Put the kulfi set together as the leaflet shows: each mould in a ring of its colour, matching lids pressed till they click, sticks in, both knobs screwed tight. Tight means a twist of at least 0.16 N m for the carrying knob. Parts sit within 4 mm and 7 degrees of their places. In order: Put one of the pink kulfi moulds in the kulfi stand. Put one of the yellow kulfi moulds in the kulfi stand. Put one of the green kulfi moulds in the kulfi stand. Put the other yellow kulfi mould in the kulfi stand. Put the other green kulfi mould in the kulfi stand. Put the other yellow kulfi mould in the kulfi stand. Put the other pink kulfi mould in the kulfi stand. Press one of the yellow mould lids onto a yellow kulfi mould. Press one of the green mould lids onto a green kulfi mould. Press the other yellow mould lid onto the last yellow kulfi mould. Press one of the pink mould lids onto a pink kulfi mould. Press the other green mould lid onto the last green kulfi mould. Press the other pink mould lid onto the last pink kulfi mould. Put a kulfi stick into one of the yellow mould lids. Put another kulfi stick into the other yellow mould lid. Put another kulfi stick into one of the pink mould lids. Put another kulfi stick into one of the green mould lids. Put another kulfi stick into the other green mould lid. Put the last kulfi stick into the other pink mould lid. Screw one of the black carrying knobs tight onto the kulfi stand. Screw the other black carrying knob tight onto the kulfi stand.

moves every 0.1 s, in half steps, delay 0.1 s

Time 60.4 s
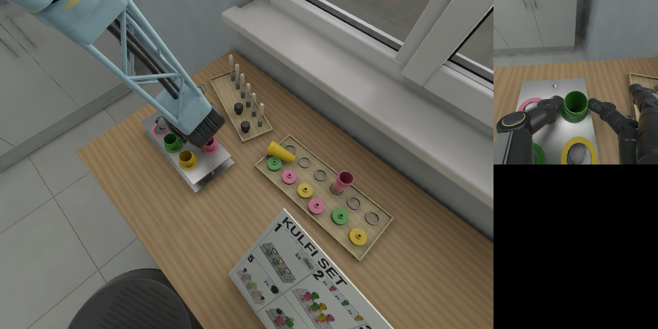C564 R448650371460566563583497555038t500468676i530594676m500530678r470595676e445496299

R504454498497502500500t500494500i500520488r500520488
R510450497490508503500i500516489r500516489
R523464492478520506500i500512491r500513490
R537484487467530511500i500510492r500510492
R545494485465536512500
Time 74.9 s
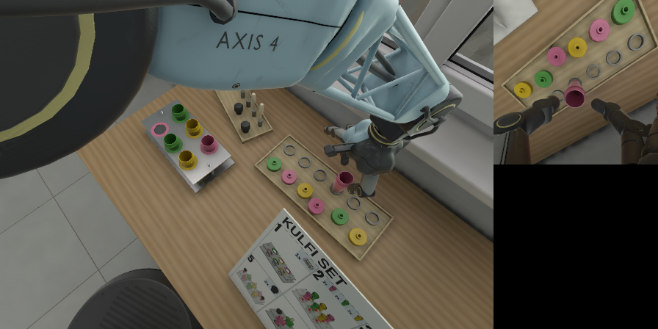C564 R564644316500600500491500600050t500462676i530624657m500535678r470625657e478507274

R500532500t500505500m500495500
R500516500t500505500m500495500
Rt500505500m500495500
Rt500505500m500495500
Rt500501500m500499500
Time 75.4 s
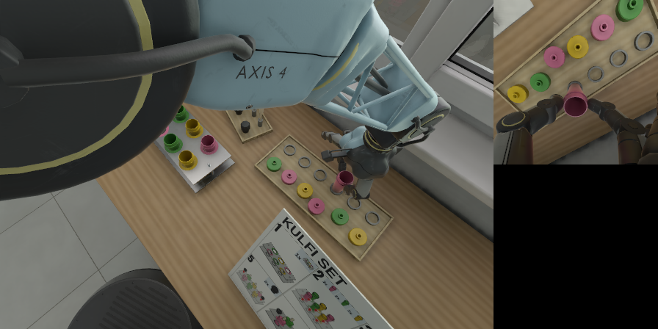C564 R564649316499600500491500600037t500469676i530624657m500529678r470625657e479512275

Rt500504499i500498502m500493498r500499501
R500498500t500508497i500495505m500486495r500495504
R500484500t500512496i500493506m500481494r500491507
R497464500i500492506m500483494r500492507
R487432505t500512497i500492506m500482495r500492506
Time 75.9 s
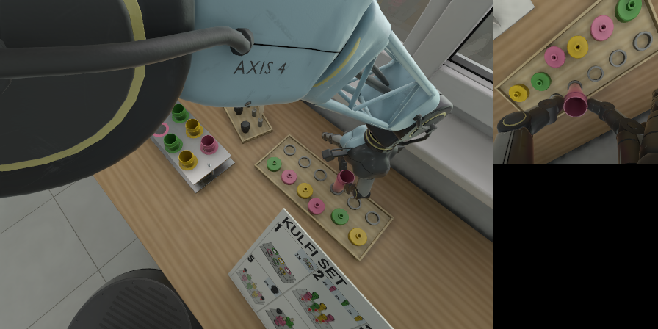C564 R564647316500600500491500600033t500470676i530619662m500527678r470618662e479511275

R469408510i500492506r500492506
R440396519i500492505r500492505
R414402527i500492505m500482494r500492505e428406508
R394428538i500492505r500492505e420416516
R382458541i500492505r500492505e423430519
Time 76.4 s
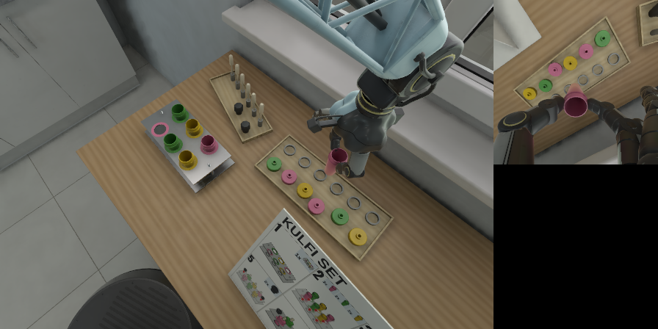C564 R550624320500600501491499600033t500471676i530607670m500527678r470607670e467491274

R378482543i500492505r500493504e429444520
R379492541e432454520
R378498540e433462521
R378500540e432464520
R378500540e434468519
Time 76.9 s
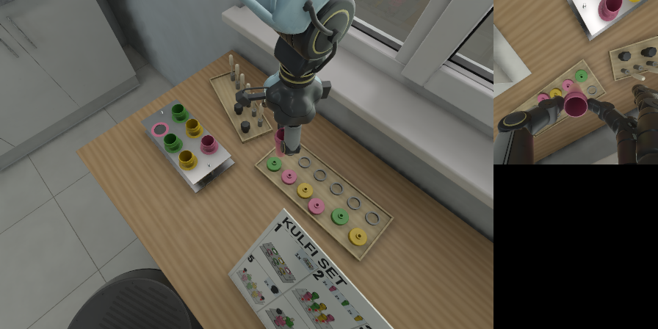C564 R518620331500600500491500600033t500471676i530599675m500527678r470599675e448476279

R379498542e436472518
R379498542e434474517
R379500542e434478517
R379500542e434480517
R379498542499498502500e435482515
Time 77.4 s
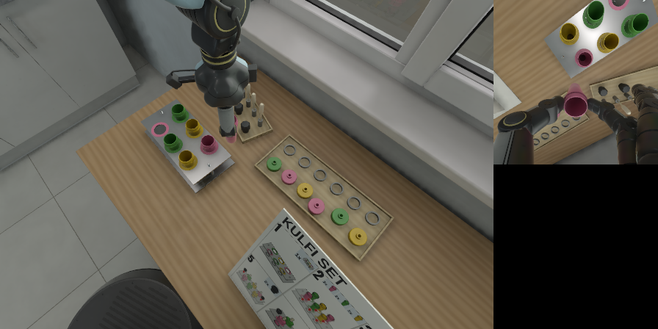C564 R486620342500600500491500600033t500471676i530598675m500527678r470599675e430468284

R379498541e435484515
R379498542e435486515
R379500542e435490515
R380500540e436492513
R387500537e437494512
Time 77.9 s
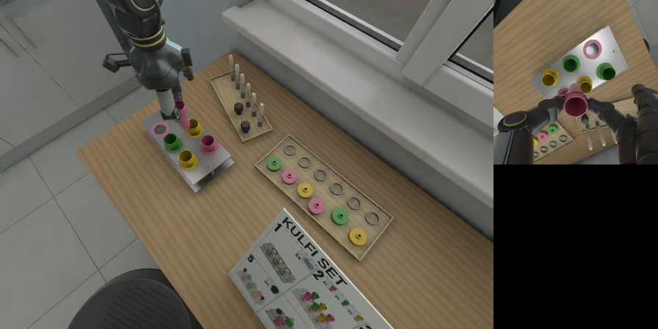C564 R454620353500600500490500600033t500471676i530598675m500527678r470599675e412465288

R397500534e443496511
R421508527
R447518519
R476528510
R490530503
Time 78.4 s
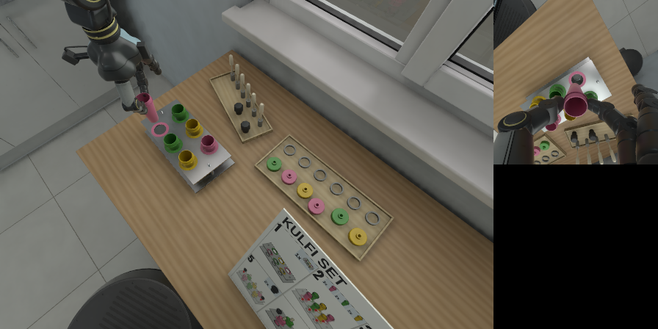C564 R433622360500600500490500600033t500471676i530598675m500527678r470599675e399465292

R498520499
R501508498502500501500
hold
hold
R500512503
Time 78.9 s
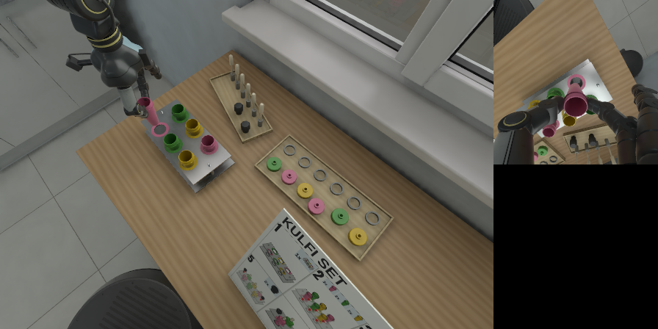C564 R432626360499600500490500600033t500471676i530598675m500527678r470599675e400467294

R500528503503500500500
R500544503504500498500
R502556501504500498500
R500562500
R501562498
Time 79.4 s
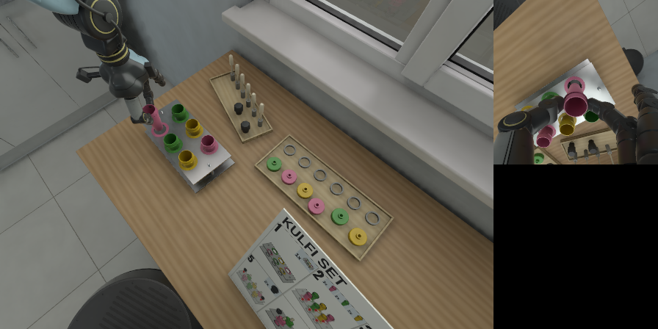C564 R432636361500600502490498599033t500471676i530598675m500527678r470599675e402471298

R500552500
R500542500
R500530500
R500522500
R500512500501500498500
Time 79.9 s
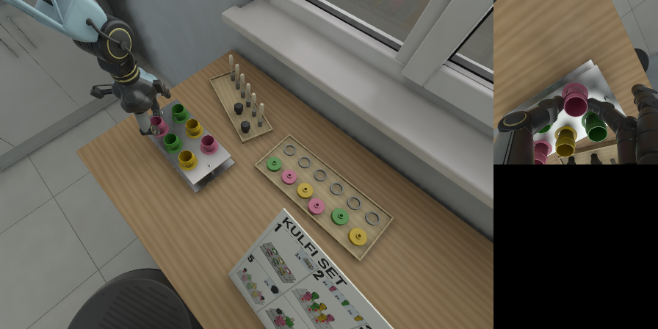C564 R432648361500600502490498599033t500471676i530598675m500527678r470599675e405480304

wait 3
Rt500506498m500491497
R500502500t500501500m500499500
Rt500499500m500501500
Rt500499500
Rt500499500m500501500
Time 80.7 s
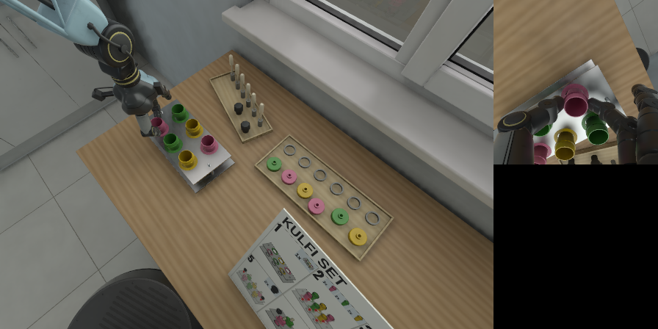C564 R432649361501600503490497599036t500470676i530598675m500529678r470599675e405481305

R500498500t500499500
R500486500t500495500i500502499m500505500r500502499
R501468498t500490500i500514492m500509500r500513492
R505454496500502500500t500490500i500515491m500510500r500519488
R514450490500504500500i500513491m500507500r500519487
R535466478500512500500i500507495m500503500r500512491
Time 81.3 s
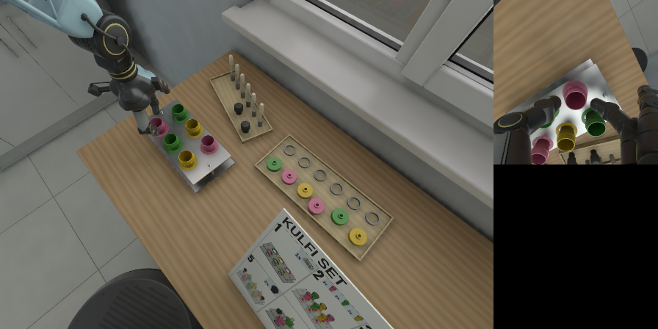C564 R433644361501600503491497600051t500462676i530609669m500537678r470609669e404477302

R558486467499518502500i500513489r500507494e523488485
R583498453499526502500i500514489e539498486
R600500446499532502500i500510492r500505496e552498483
R607500439499534502500i500505496r500505496e558500480
R609500438499534502500i500502498e558500480
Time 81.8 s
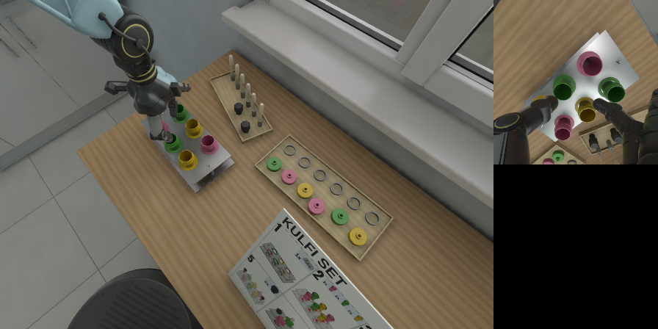C564 R450639351501600502510498600057t500459676i530622659m500539678r470621660e412473297

R609500438500536500500e556502481
R609498438500536500500e556504481
R609500438500534500500i500501499e556508481
R609500440500534500500
R607500439499534502500
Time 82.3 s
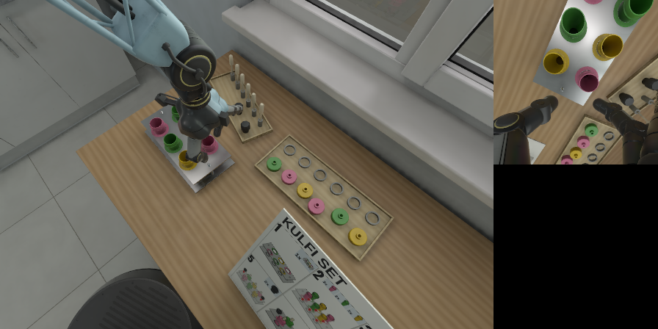C564 R478639335500600502541498591058t500459676i530624657m500539678r470623658e427474292

R609500438499536502500
R609500438500534500500
R607500439498534499500
R607498439498534499500
R609498440500534500500e549528486
